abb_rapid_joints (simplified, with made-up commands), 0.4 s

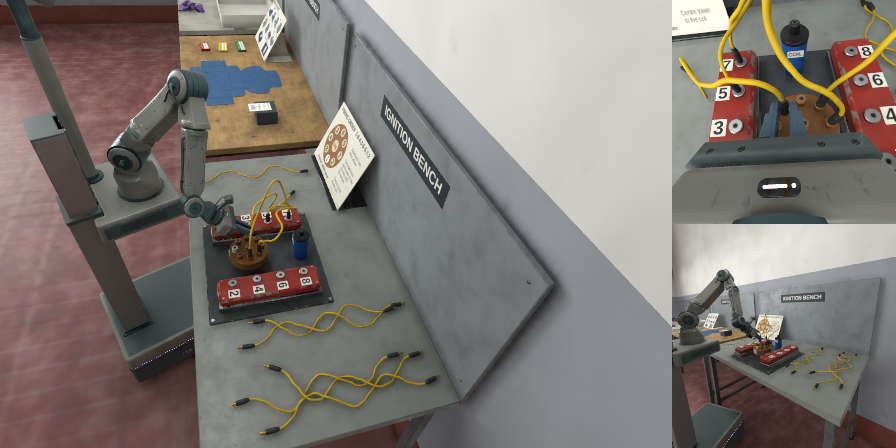R joints 40 38 -43 135 111 64 30, 294 -402 151, 70 -27 -66, -36 -93 0, 13. Torso joints 563. Base. Camera -128 -1338 1210, 47 53 -71, 80 -59 9
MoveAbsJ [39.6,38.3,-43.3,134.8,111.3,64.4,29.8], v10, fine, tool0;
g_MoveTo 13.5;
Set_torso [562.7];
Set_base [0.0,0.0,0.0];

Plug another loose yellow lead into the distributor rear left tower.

MoveAbsJ [38.3,38.6,-42.3,133.3,112.6,62.9,31.5], v50, fine, tool0;
g_MoveTo 0.0;
